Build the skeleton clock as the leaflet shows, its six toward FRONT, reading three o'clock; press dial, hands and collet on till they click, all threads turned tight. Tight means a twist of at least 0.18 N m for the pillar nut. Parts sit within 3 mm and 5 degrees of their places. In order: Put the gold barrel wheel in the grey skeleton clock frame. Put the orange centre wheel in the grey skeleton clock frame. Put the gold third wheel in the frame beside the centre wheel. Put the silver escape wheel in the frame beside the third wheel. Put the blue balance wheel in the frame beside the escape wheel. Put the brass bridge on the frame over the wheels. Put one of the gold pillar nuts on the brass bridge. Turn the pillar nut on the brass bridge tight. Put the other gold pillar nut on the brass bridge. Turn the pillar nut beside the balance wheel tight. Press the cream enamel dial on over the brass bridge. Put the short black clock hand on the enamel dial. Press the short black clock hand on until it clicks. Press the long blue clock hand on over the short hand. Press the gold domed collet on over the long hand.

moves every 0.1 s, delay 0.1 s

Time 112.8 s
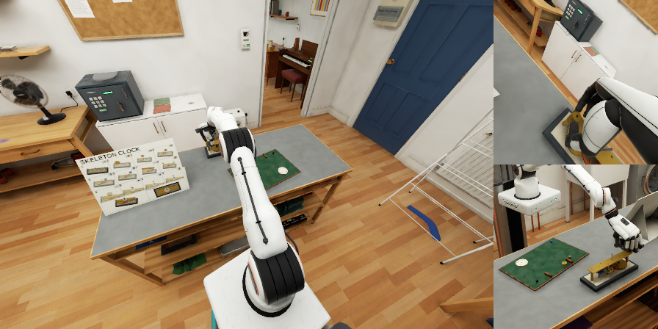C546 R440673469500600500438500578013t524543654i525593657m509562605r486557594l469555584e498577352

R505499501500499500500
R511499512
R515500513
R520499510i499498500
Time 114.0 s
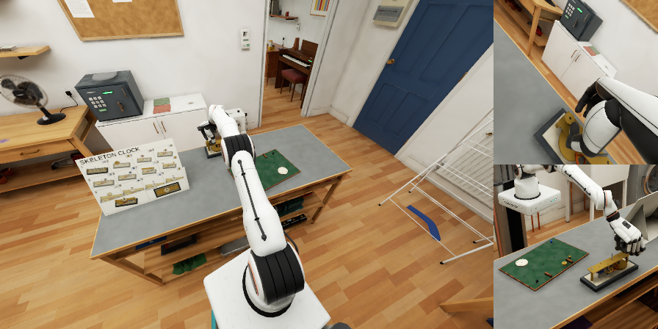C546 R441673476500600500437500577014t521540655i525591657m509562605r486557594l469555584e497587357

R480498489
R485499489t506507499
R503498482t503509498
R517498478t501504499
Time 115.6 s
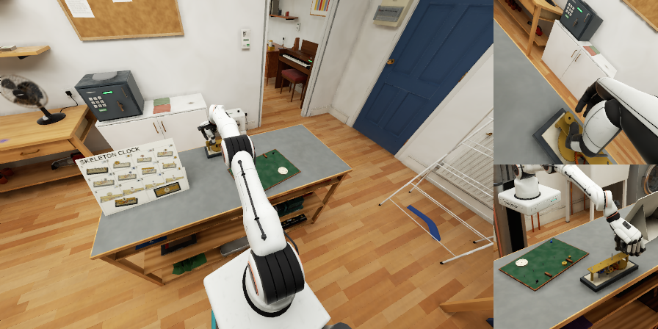C546 R441673477500600499437501578014t522541655i525591656m509562605r486557594l469555584e498588357

R482499487t504502499
R480499490t505506499
R492498486t505509498
R511498478
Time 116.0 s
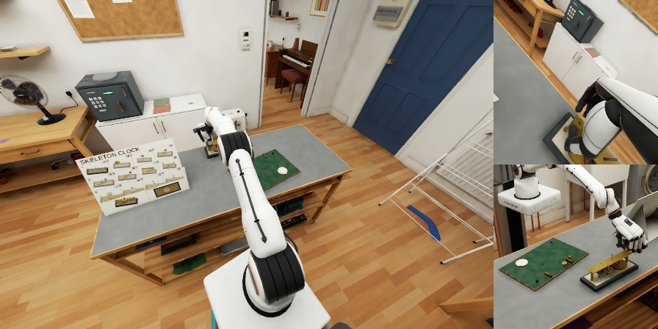C546 R435673472500600500437500578015t525540655i525591656m509562605r486557594l469555584e495583355

R519498483t500502499
R515498499t499499500
R511500511t498498500
R515500514t499498501i500499500
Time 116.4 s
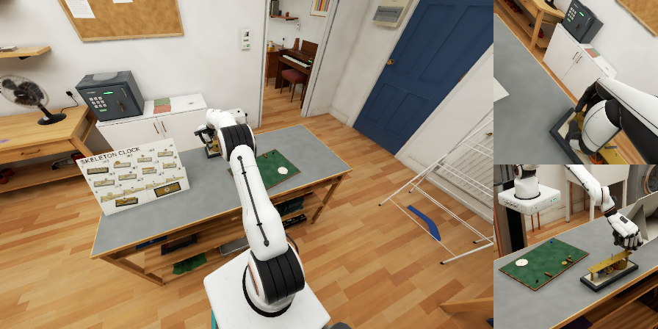C545 R440673468500600500437500578012t525544654i525592656m509562605r486557594l469555584e498578353

R520500510
R521500507i500496500
R509500510i500495499
R492500518i500495499
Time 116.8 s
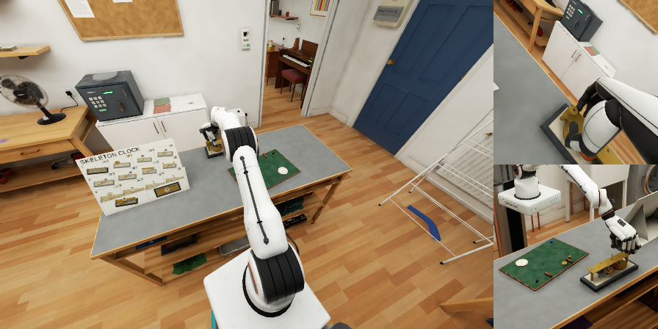C546 R447673473500600500437500578013t525542655i525592657m509562605r486557594l469555584e501582356

R482500518i500499500
R486500503i500501500
R490498490
R488497485
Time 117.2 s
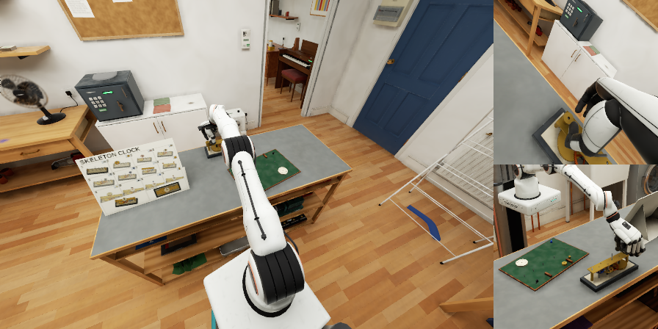C546 R442673477500600499437501578013t523542655i525591657m509562605r486557594l469555584e498589358

R484499486
R480498489t504504499
R484499489t505508498
R501498482t504509497
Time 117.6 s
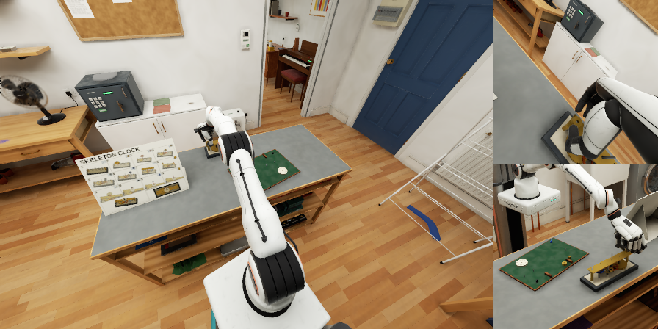C546 R435673473500600500437500578017t524537656i525591657m509562605r486557594l469555584e495585355

R517498478t502505498
R519497491t499500500
R513499506t498498501
R513501513
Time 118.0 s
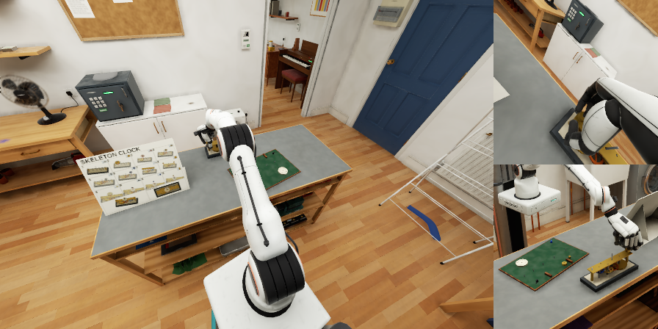C545 R440673468500600500437499578011t526544654i525592657m509562605r486557594l469555584e498578353

R518501512
R520500508i500497499
R518500504
R511499501i501495498
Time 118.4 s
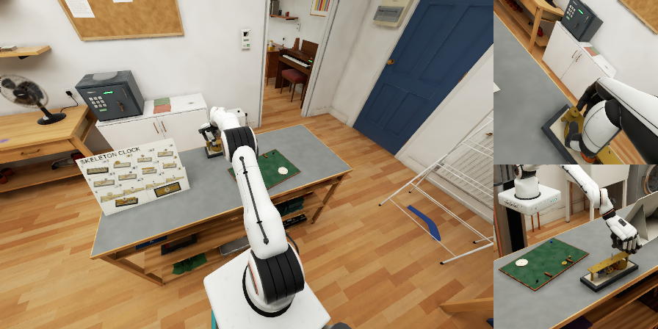C546 R446673472500600500437500578014t525542655i524593657m509562605r486557594l469555584e501580355

hold
Ri499500500
Ri500501501
Ri500501501
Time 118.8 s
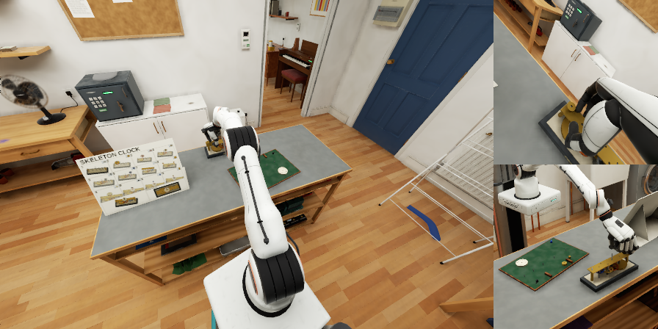C546 R448673472500600500437500578012t525542655i525591656m509562605r486557594l469555584e501580355

R500499499
R494499507
R486499517
R482500518
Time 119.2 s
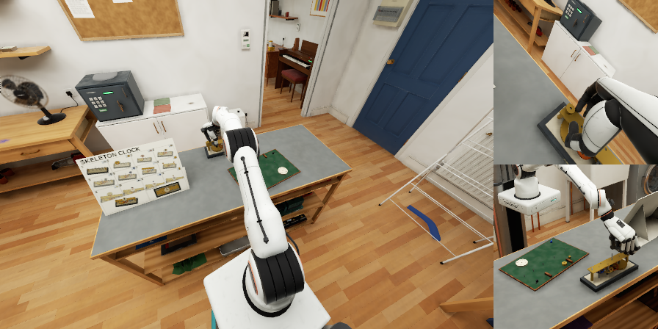C546 R445673476500600500437500578012t525542655i525591657m509562605r486557594l469555584e499587358

R487500503
R490498490
R488497485
R484499485
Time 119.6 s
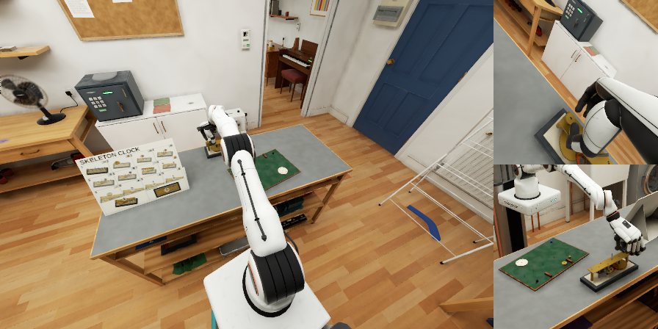C546 R440673475500600500437500577016t520539656i525591657m509562605r486557594l469555584e497587357

R480499489t505504499
R484499489t506507498
R502498482t504509498
R518497478t501504499
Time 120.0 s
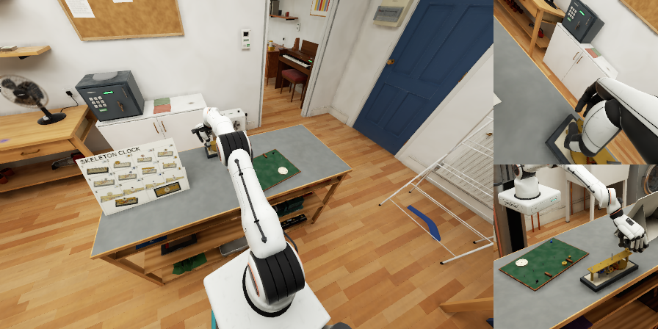C546 R436673469500600500437500578012t526543654i525591657m509562605r486557594l469555584e496581353

R519497491t499500500
R513499506t498498500
R513502512
R518501512
